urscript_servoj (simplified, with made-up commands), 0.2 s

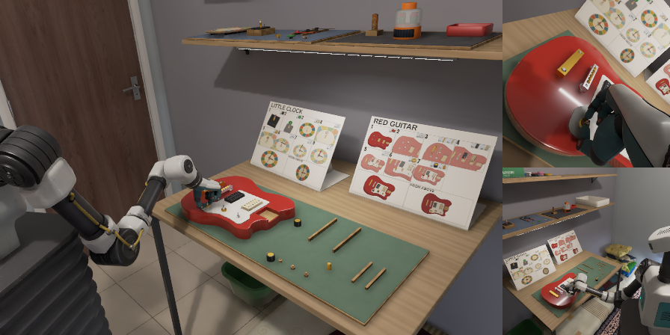R joints 21 5 92 -9 -76 25, 555 -286 838, 1 1 -100, 91 -42 0, 5, tips 17 32 107, 18 60 108, 7 45 63, -10 43 56, -22 42 51. Torso joints 348. Base. Camera -516 -793 1504, 87 27 -41, 27 -96 -8
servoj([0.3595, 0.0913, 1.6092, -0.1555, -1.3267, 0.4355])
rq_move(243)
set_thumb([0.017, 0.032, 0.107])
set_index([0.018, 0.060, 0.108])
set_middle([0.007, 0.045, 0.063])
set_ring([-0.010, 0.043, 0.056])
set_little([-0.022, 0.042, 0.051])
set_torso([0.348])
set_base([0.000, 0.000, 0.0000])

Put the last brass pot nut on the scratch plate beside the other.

servoj([0.4387, -0.0218, 1.4443, -0.5187, -1.4417, 0.9117])
rq_move(255)
set_thumb([0.018, 0.042, 0.102])
set_index([0.020, 0.049, 0.103])
set_ring([-0.010, 0.043, 0.055])
set_little([-0.021, 0.041, 0.052])
set_base([0.000, 0.000, 0.0006])
